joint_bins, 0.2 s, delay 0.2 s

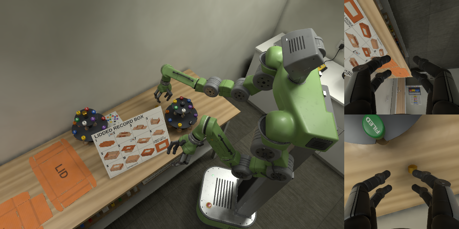R joints 14 30 28 36 42 -110 -19, 644 -310 81, 10 8 -99, 75 64 13, 46, tips 18 -31 147, 18 31 146, -18 31 147, -18 -31 147. L joints -9 -37 74 106 94 151 54, 439 238 310, 47 30 -83, -55 84 0, 46, tips 19 31 147, 18 -31 146, -18 -31 147, -18 31 146. Torso joints 761. Base. Camera 362 760 1324, 12 -60 -79, -97 -24 4

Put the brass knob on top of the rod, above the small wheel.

128 129 128 128 127 128 128 94 128 128 128 128 128 128 128 128 128 128 128 128 129 128 128 128 129 128 128 93 128 128 128 128 128 128 128 128 128 128 128 128 128 128 128 130
